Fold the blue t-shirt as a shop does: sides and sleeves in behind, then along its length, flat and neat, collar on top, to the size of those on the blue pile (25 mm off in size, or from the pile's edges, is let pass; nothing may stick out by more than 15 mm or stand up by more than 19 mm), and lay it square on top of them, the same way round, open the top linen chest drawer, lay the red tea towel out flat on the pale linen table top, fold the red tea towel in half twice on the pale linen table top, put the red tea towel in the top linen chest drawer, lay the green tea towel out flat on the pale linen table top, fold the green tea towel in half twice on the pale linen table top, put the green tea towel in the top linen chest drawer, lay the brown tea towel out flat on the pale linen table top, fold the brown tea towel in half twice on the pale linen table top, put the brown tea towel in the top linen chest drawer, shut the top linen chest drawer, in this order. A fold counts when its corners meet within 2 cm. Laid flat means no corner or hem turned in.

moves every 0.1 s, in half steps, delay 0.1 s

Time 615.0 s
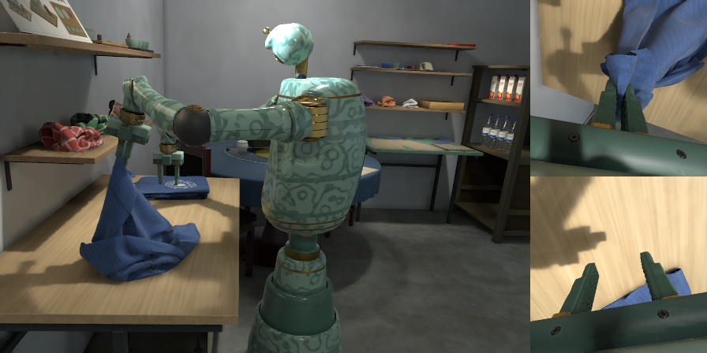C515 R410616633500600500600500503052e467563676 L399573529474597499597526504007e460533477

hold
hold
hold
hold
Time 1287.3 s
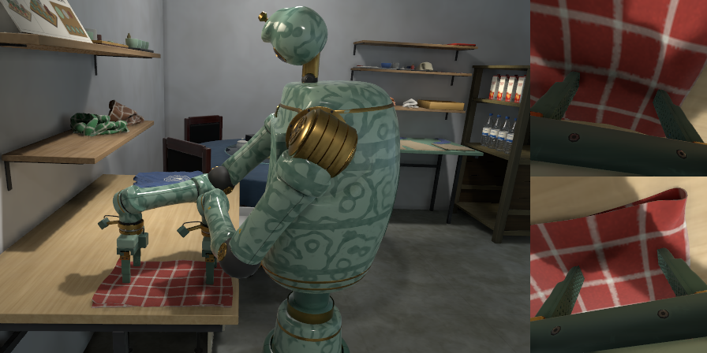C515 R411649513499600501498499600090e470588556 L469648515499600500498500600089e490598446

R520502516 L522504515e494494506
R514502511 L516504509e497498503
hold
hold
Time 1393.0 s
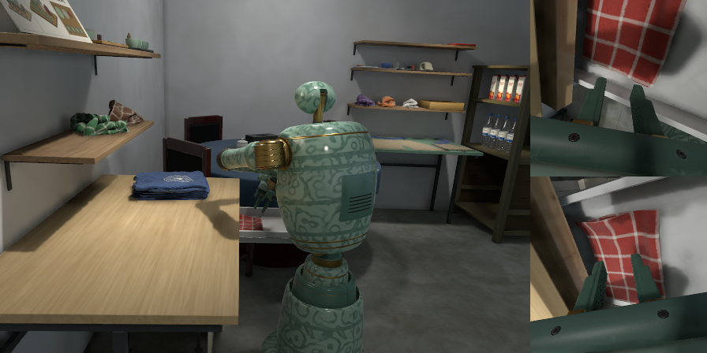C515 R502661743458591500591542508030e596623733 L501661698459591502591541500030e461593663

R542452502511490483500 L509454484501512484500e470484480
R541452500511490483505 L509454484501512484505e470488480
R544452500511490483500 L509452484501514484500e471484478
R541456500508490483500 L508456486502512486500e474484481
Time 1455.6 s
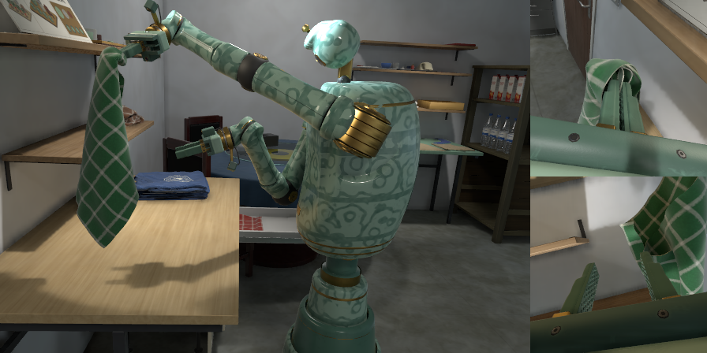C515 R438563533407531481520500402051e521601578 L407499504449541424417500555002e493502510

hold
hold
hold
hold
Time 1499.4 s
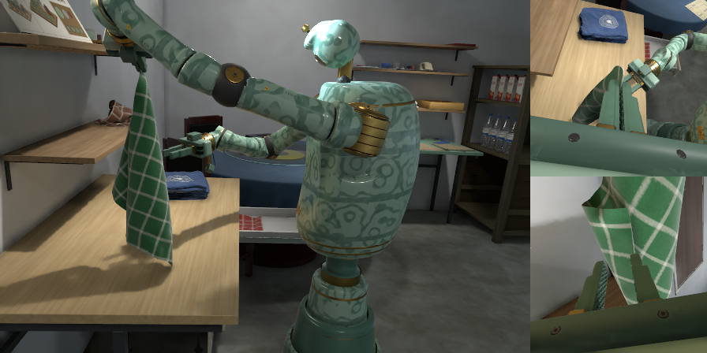C515 R427568547432514428573500431029e508576642 L419505519501557582600500499002e481509468

hold
hold
R500490503 L500492500506496500500
R502480504500498500500 L499484501513492501500
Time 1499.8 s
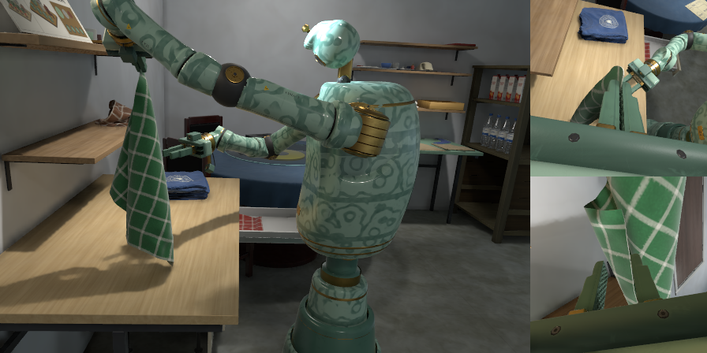C515 R427568547432514428573500431029e508575643 L419505519501557582600500499002e481510467

R502476504 L497480500517488502500
R502478504501496501500 L496480499517488502500
R502476507 L496480499518490501500
R500476508500498500500 L497480500517490500500
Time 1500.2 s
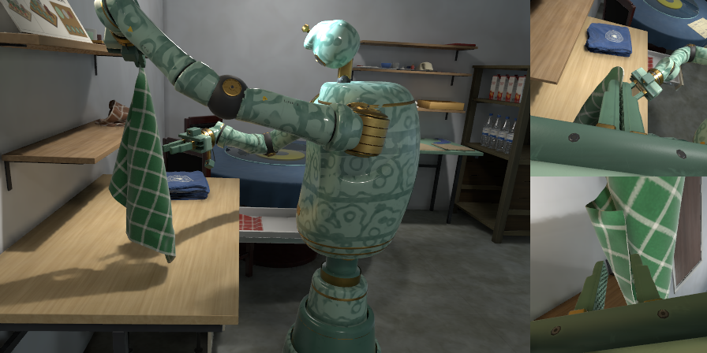C515 R427563548433514427574500433029e506571645 L418501519493547588600501508002e480517461

R500476506500496500500 L497480500516490501500
R502478504 L499478499517488502500
R503478506500498500500 L497480497517488502500
R503478506500498500500 L497482500516490501500
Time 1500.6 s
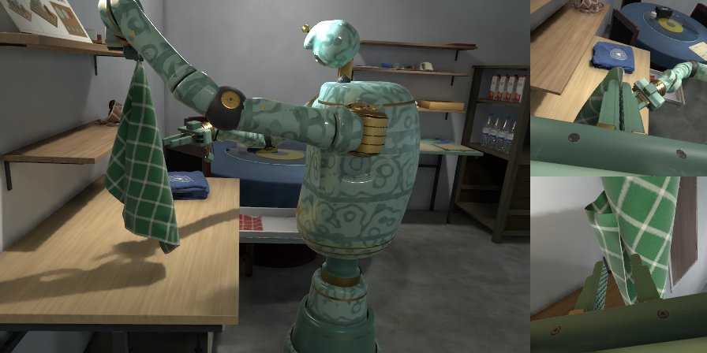C515 R427559550435514426575500434029e505566647 L417497519485537592599500516002e480523457

R502486504 L499486499510494501500
hold
hold
hold
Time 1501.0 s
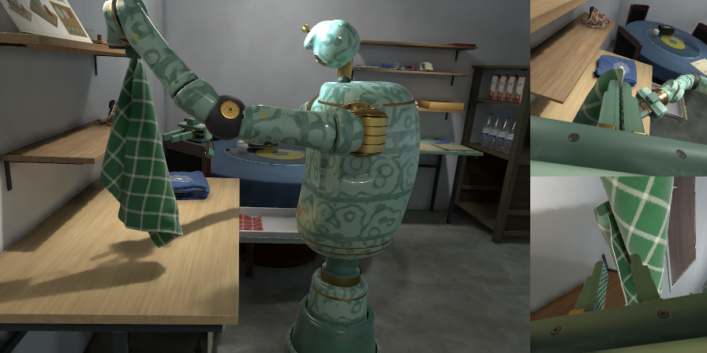C515 R427556550435514425576500435029e505565648 L416495519481531593598500520002e480525456

hold
hold
hold
hold
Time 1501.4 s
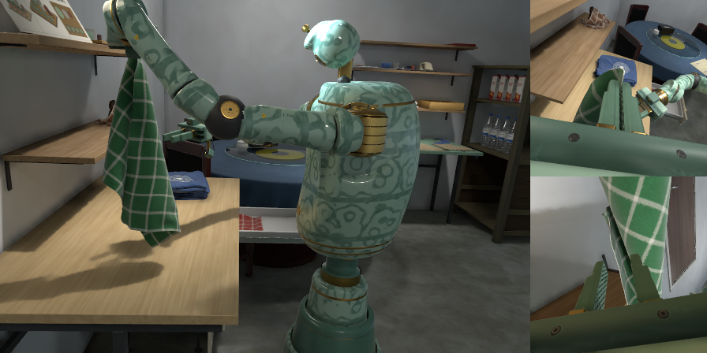C515 R427556550435514425576500435029e505565648 L416495519481531593598500520002e480525456

hold
hold
hold
hold
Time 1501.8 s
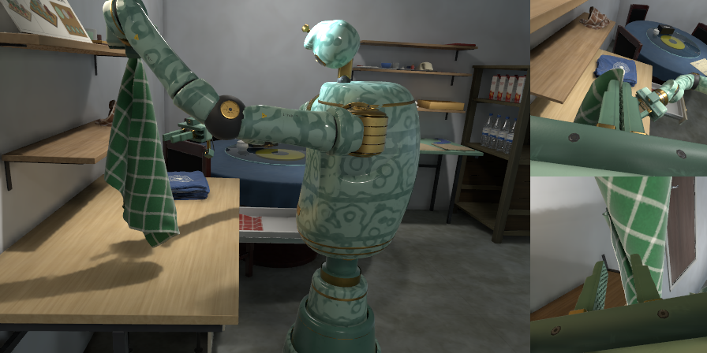C515 R427556550435514425576500435029e505565648 L416495519481531593598500520002e480525456

hold
hold
hold
hold
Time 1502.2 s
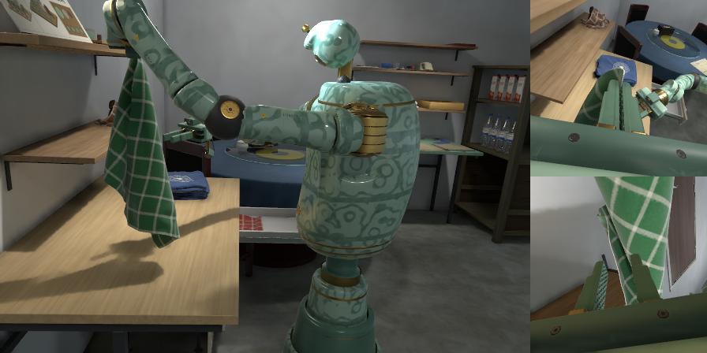C515 R427556550435514425576500435029e505565648 L416495519481531593598500520002e480525456

hold
hold
hold
hold
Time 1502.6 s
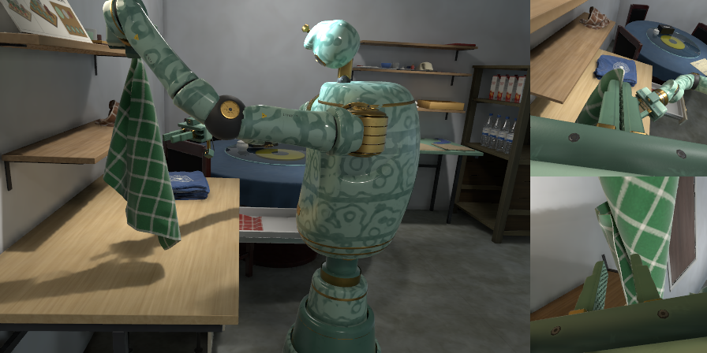C515 R427556550435514425576500435029e505565648 L416495519481531593598500520002e480525456

hold
hold
hold
hold
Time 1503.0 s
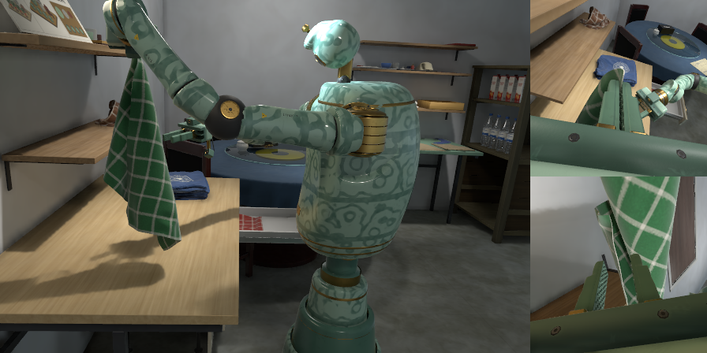C515 R427556550435514425576500435029e505565648 L416495519481531593598500520002e480525456

hold
hold
hold
hold
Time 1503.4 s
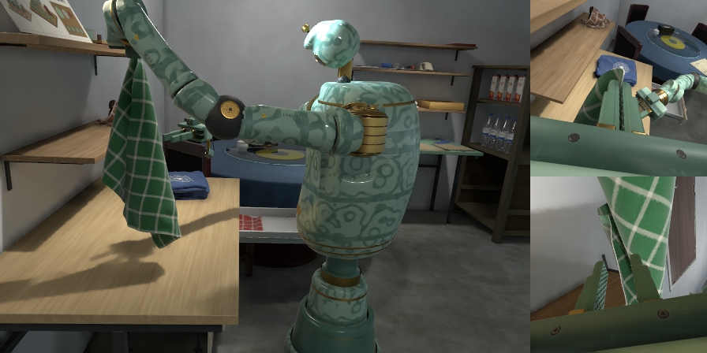C515 R427556550435514425576500435029e505565648 L416495519481531593598500520002e480525456

hold
hold
hold
hold
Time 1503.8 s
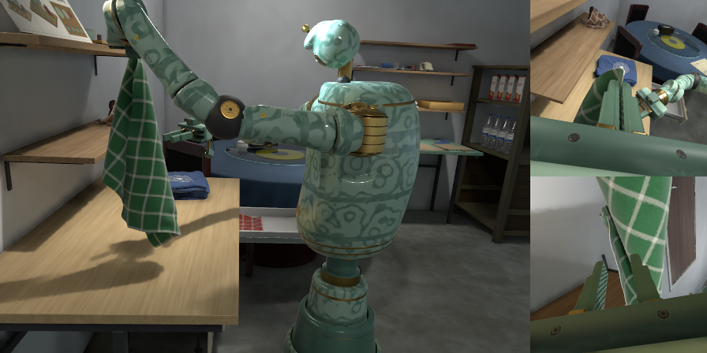C515 R427556550435514425576500435029e505565648 L416495519481531593598500520002e480525456

hold
hold
hold
hold
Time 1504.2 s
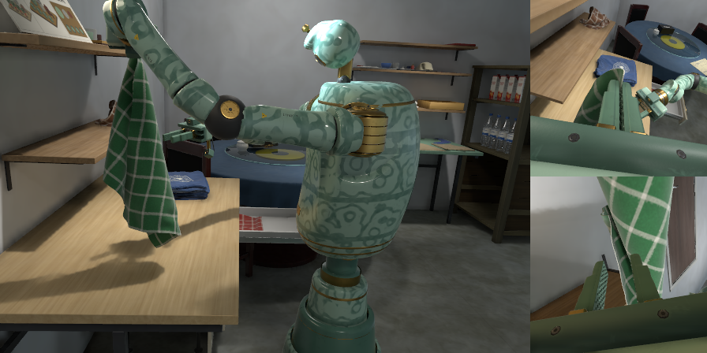C515 R427556550435514425576500435029e505565648 L416495519481531593598500520002e480525456

hold
hold
hold
hold
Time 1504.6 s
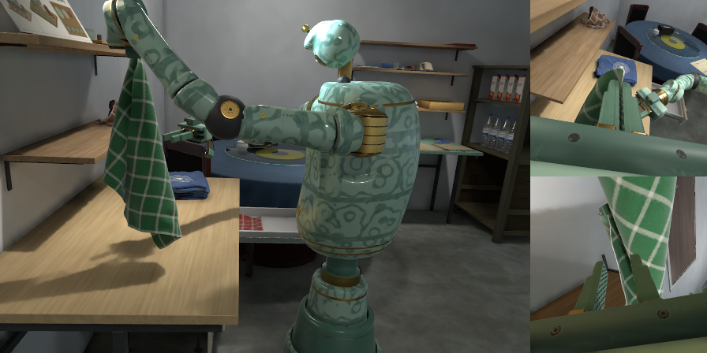C515 R427556550435514425576500435029e505565648 L416495519481531593598500520002e480525456

hold
hold
hold
hold
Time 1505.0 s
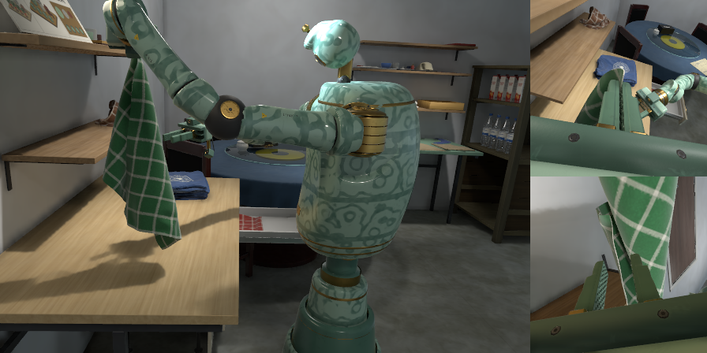C515 R427556550435514425576500435029e505565648 L416495519481531593598500520002e480525456

hold
hold
R490498493499496501500
R480500486497492500500
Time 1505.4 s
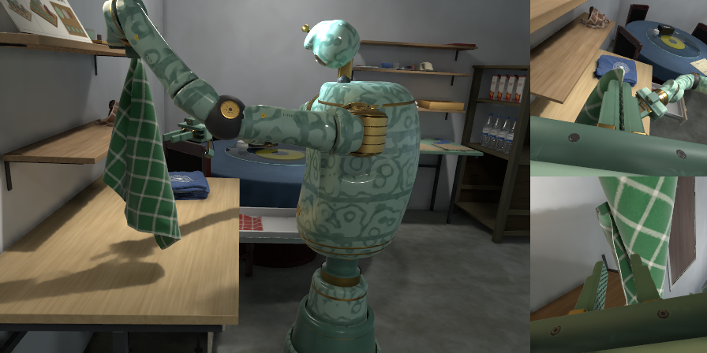C515 R426556550436514424576500435029e504564648 L417495519481531593598500520002e480525456

R474500484497490500500 L500500500
R474500484497490503497
R476500485497490503500
R478500485499490501500
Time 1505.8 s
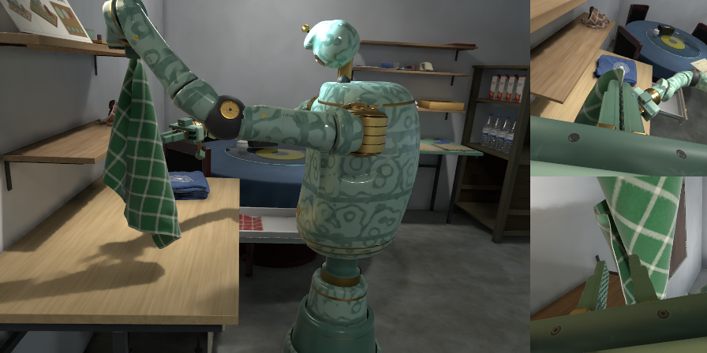C515 R421557546442511420581500441026e499557646 L416495519481531593598500520002e480525456

R477500486499492501500e472446492
R474500489499494501500
R474500489499494501500e485518475
R476500488499490501497e491552466
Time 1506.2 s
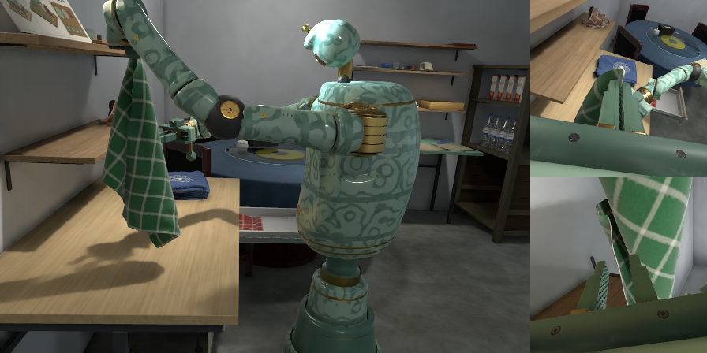C515 R415557543446510416584500446026e494552643 L416495519481531593598500520002e480525456

R484500491499492501500
hold
hold
hold
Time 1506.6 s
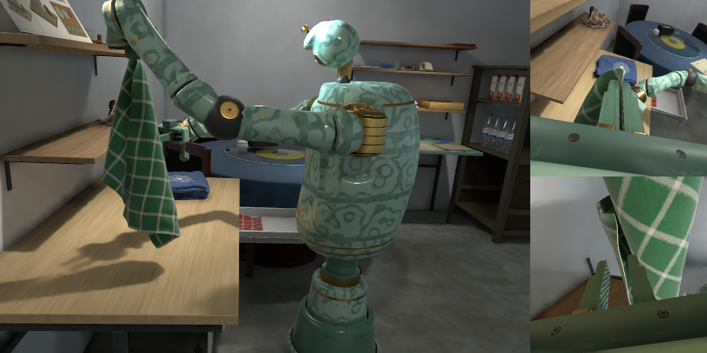C515 R413557542449509414586500449023e493557639 L416495519481531593598500520002e480525456

hold
R500500500
hold
hold
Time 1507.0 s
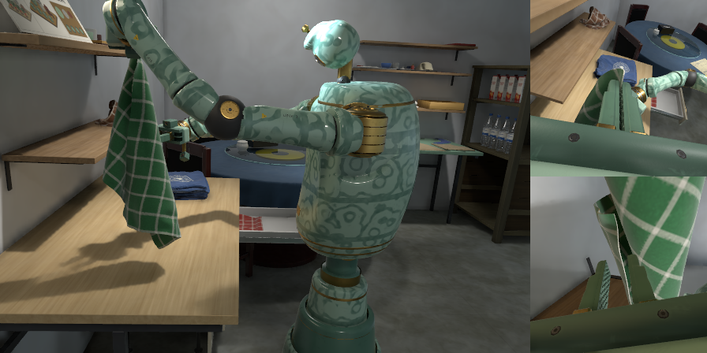C515 R413557542449509414586500449023e493557639 L416495519481531593598500520002e480525456

hold
hold
hold
hold
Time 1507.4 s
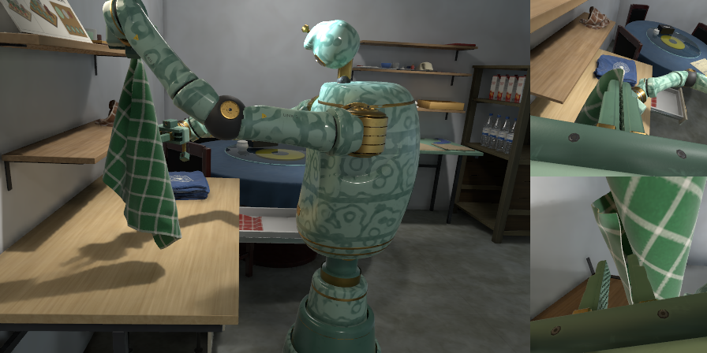C515 R413557542449509414586500449023e493557639 L416495519481531593598500520002e480525456

hold
hold
hold
hold
hold
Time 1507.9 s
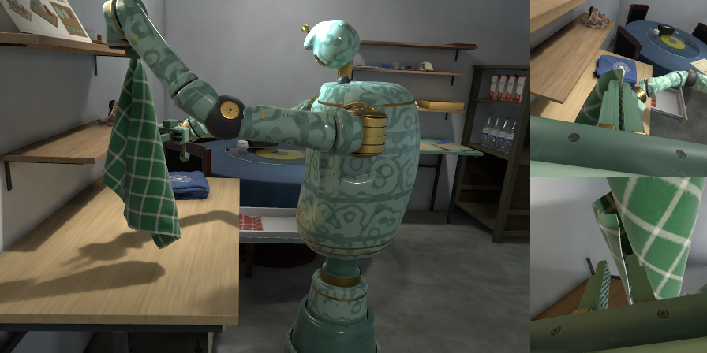C515 R413557542449509414586500449023e493557639 L416495519481531593598500520002e480525456

hold
hold
hold
hold
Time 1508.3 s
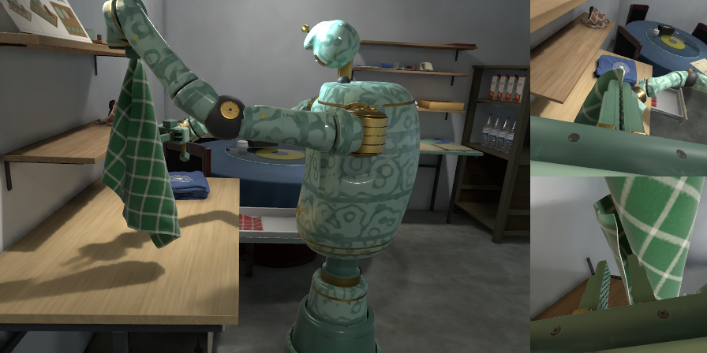C515 R413557542449509414586500449023e493557639 L416495519481531593598500520002e480525456

hold
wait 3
R496500490
R491500480
R489500476
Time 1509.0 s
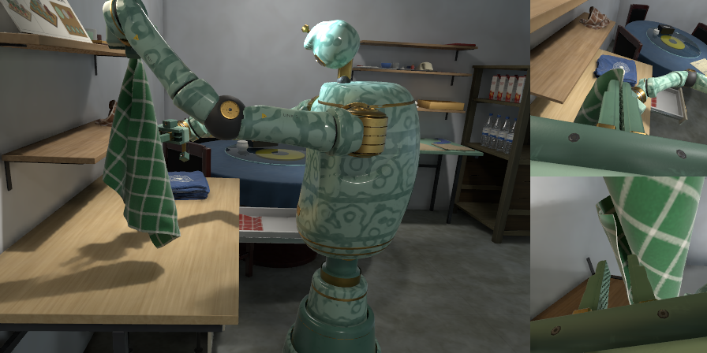C515 R413557541449509414586500449023e492557638 L416495519481531593598500520002e480525456

R489502476
R488502478
R490500479
R490500479
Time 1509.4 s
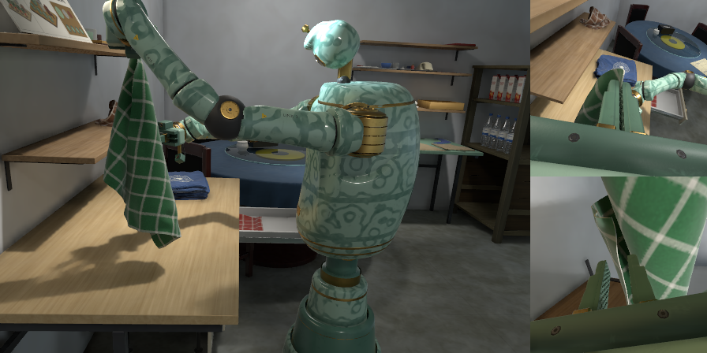C515 R410557536449509414586500449023e489558633 L416495519481531593598500520002e480525456

R490502479
R493510487500506500500
R500516494500510500500
R506518494500510500500e485434513
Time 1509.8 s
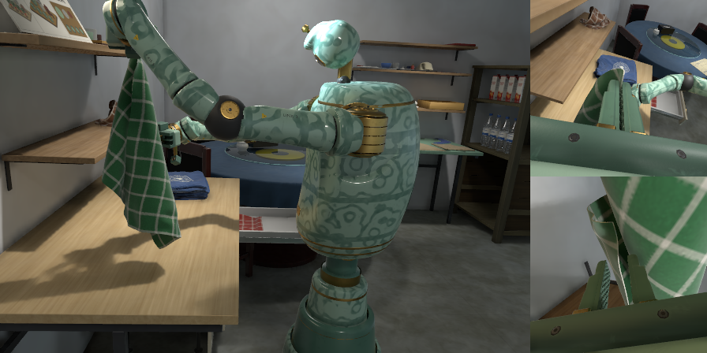C515 R408559532447509416585500447023e487555631 L416495519481531593598500520002e480525456

R506518500499510499497e480404509
R503520506499510499500e482412499
R497524511500514500500e487434493
R499522507500512500500e490456490
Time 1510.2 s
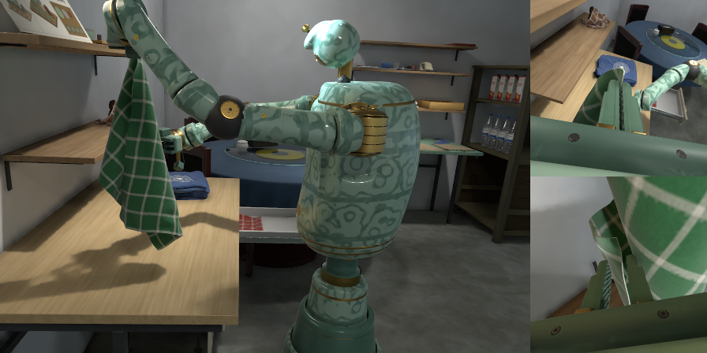C515 R408563532441508420580499441020e483538632 L416495519481531593598500520002e480525456

R499520507503512500500e491472489
R501514501
hold
hold
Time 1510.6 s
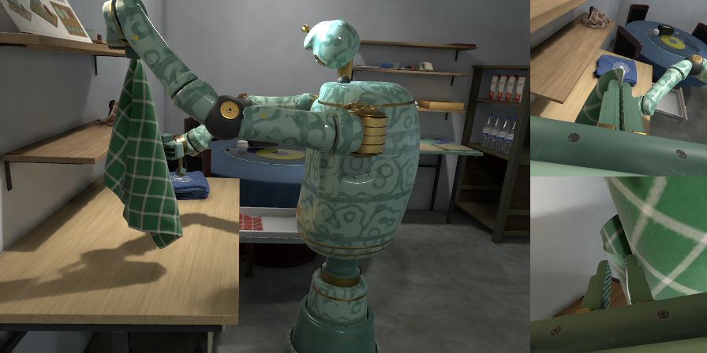C515 R408567533435509424576500435020e482535630 L416495519481531593598500520002e480525456

hold
R500498500500502500500
hold
R503498500500500500500
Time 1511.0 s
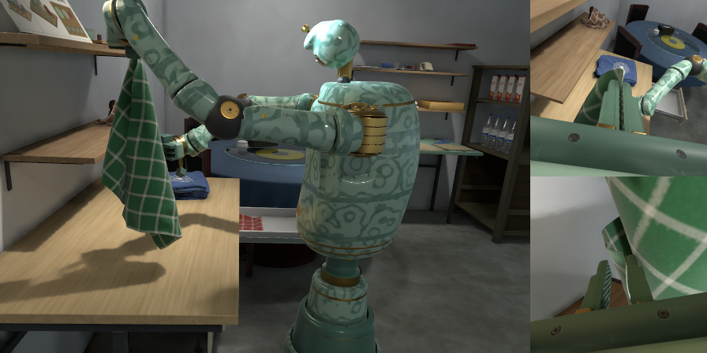C515 R408566534435509425576500435020e482534630 L416495519481531593598500520002e480525456

hold
hold
hold
hold
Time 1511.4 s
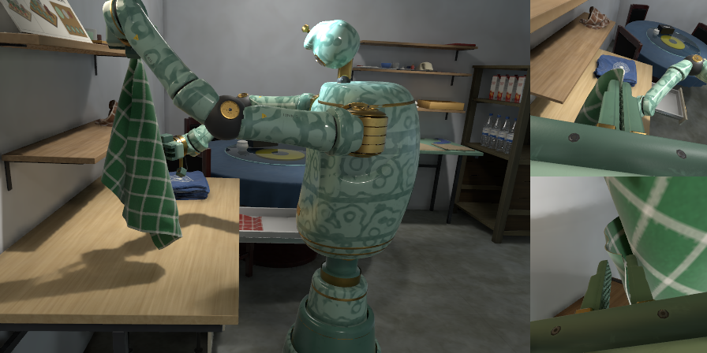C515 R408566534435509424576500435020e482534630 L416495519481531593598500520002e480525456

hold
hold
hold
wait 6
R496498496
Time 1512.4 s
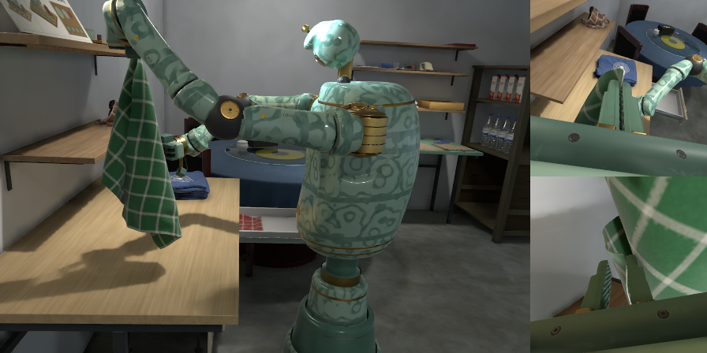C515 R408566534435509424576500435020e482534630 L416495519481531593598500520002e480525456

R491498492
R488500489
R491500489500500500497
R490498490
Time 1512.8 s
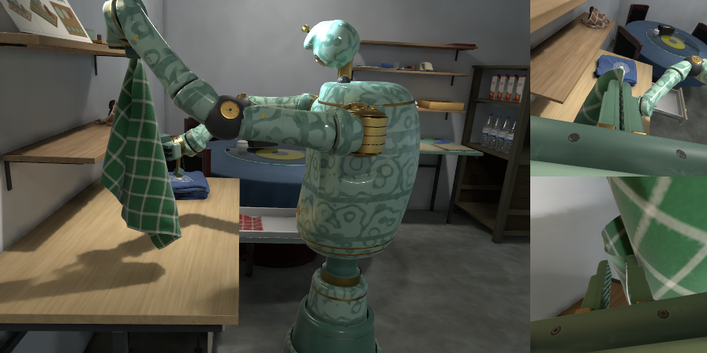C515 R406566532435509424576500435020e481535628 L416495519481531593598500520002e480525456

R491498492
hold
R500498497
R501498499500500500497
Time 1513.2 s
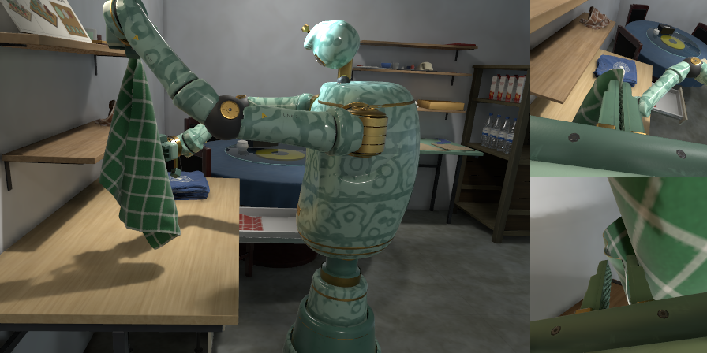C515 R404566530435509424576500435017e481536626 L416495519481531593598500520002e480525456

R501498499500500500493
hold
hold
R501500501500500500497
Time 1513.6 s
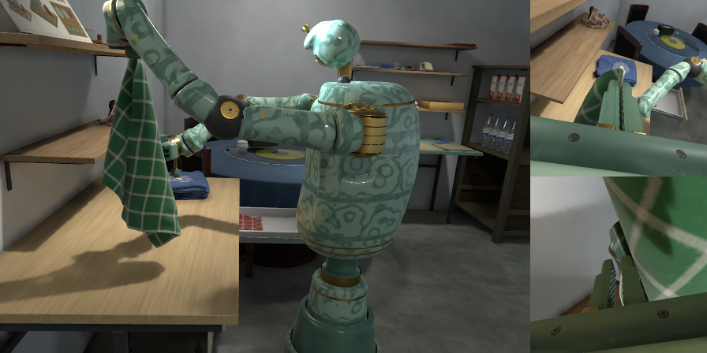C515 R404566530435509424576500435010e480536626 L416495519481531593598500520002e480525456

hold
R501498501500500500506
hold
hold
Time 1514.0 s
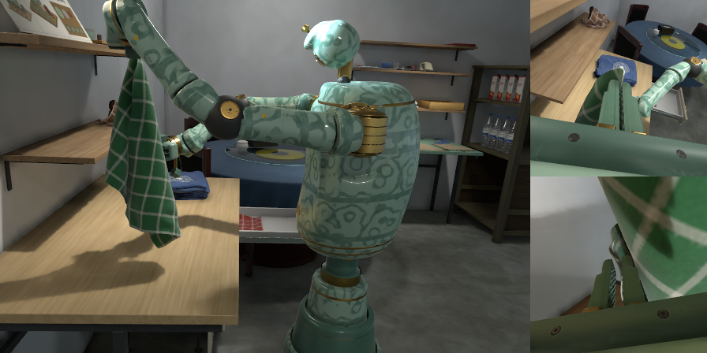C515 R404566530435509424576500435009e481536626 L416495519481531593598500520002e480525456

R501500499500500500495
R501500499500500500495
hold
hold
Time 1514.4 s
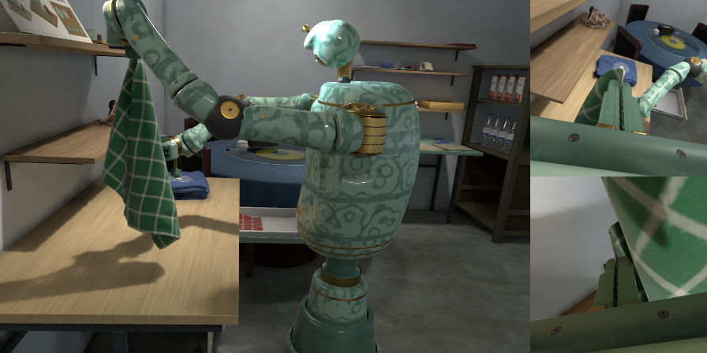C515 R404566530435509424576500435002e480536626 L416495519481531593598500520002e480525456

R501498501
hold
hold
hold
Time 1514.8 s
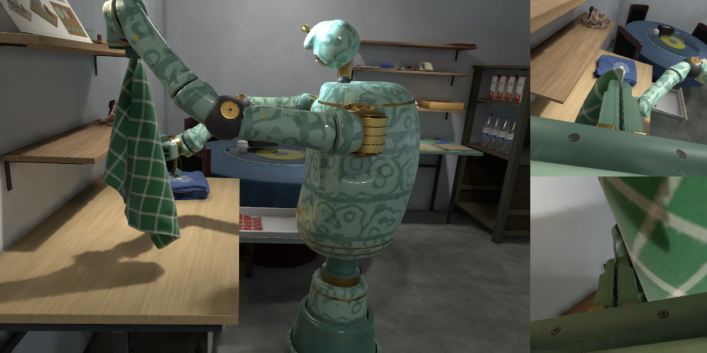C515 R404566530435509424576500435002e481536626 L416495519481531593598500520002e480525456

hold
hold
hold
hold
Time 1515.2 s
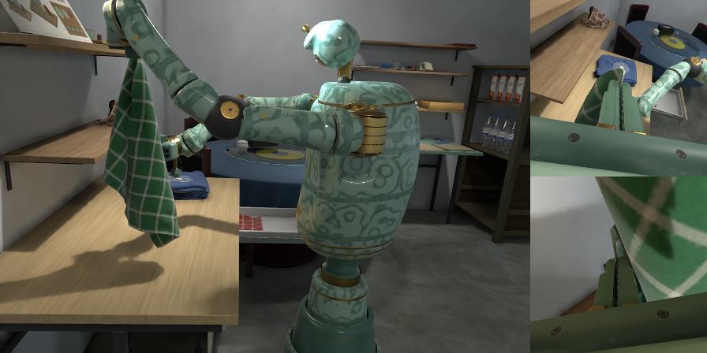C515 R404566530435509424576500435002e481536626 L416495519481531593598500520002e480525456

hold
hold
hold
hold
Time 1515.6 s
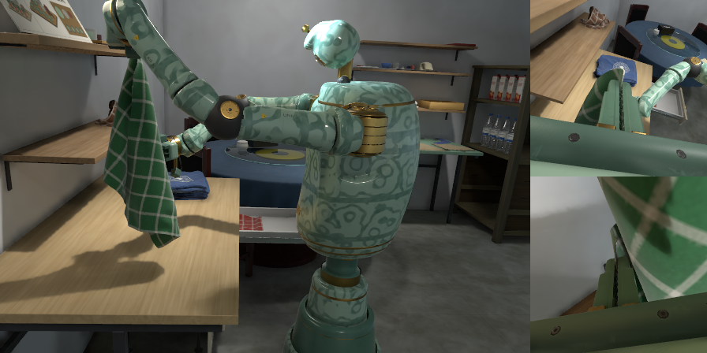C515 R404566530435509424576500435002e481536626 L416495519481531593598500520002e480525456

hold
hold
hold
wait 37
R502490507508498497500 L500502489
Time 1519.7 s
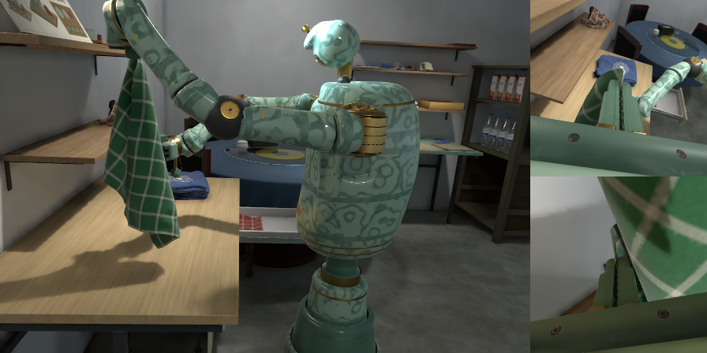C515 R404566530435509424576500435002e481536626 L416495519481531593598500520002e480525456

R503482514515494493500 L498506479499500499500
R503478517520494491500 L498510473497500500500
R505480518521494490500 L497510475497500500500
R502480518521494490500 L497510475496500499500
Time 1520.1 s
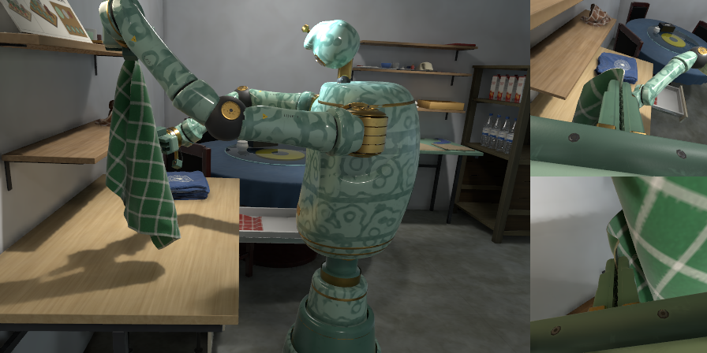C515 R405562534439522424578503438002e481525628 L416497514481532593598500520002e480525454

R502480518520494491500 L497510475
R503480517520494491500 L498510476497500500500
R506478517521494490500 L498510476497498500500
R505478515521494490500 L499510477496498499500
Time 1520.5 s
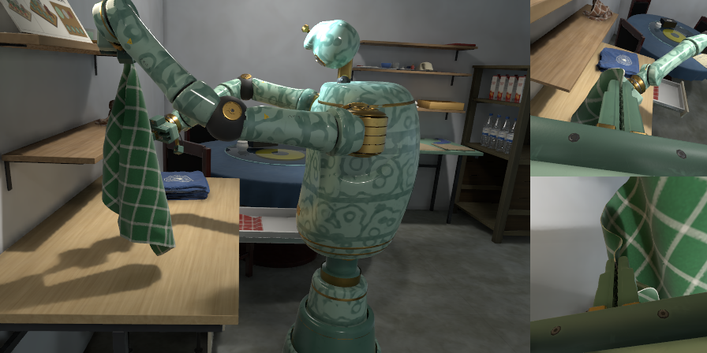C515 R405558538445537426581506442002e483514628 L415499509481535592598500520002e481525452

R503478514520492491500 L498512479496500499500
R505480513520492491500 L499512480
R505478513521494492500 L499512480496500502500
R505478513523498499500e507462487 L499512480495500509500
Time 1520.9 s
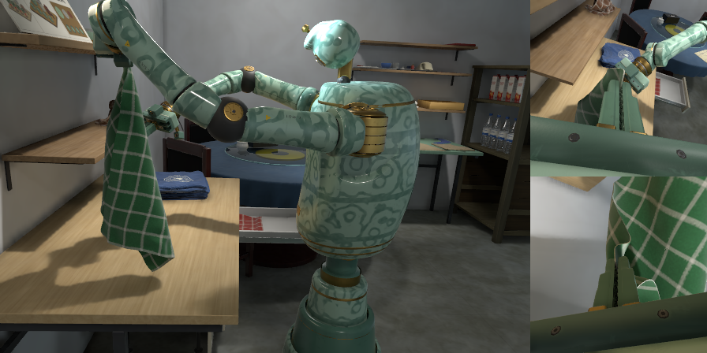C515 R406554541451551430585509448002e485508627 L414502504481537591598500520002e482526450

R503476511523500508500 L501510479493500516500
R502478513523500514500 L501512482493500521500
R502476513524502515500 L500512483493502521500
R503478514526502513500 L498512482493502521500
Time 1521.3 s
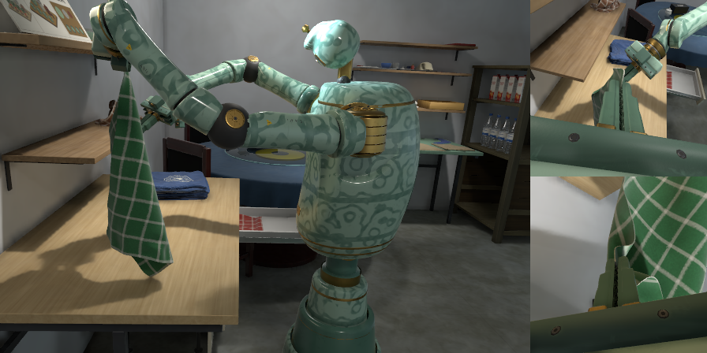C515 R406549543446558439583524450002e488498624 L414505500477539589597514519002e482529447

R503474514526502513500e518454481 L499512480493502521500
R503476514524502512500e517464485 L501512482493500521500
R503476514523502514500e518464484 L500514483492500520500
R503476514523502514500e517468485 L500514483492500520500
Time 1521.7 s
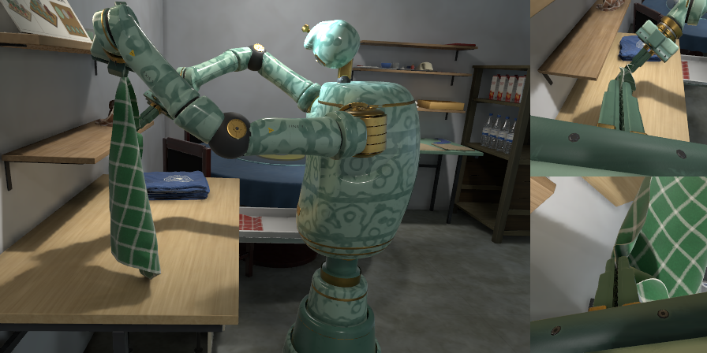C515 R406544547439563451579541455002e492489620 L414508496471540587594530517002e484533444

R505474513524502515500e517472488 L500512483493502521500
R505474513526502513500e514476488 L500512483493502521500
R505474513526502513500e513480493 L500514483493502521500
R506474511523500514500e510484496 L501512484493500521500
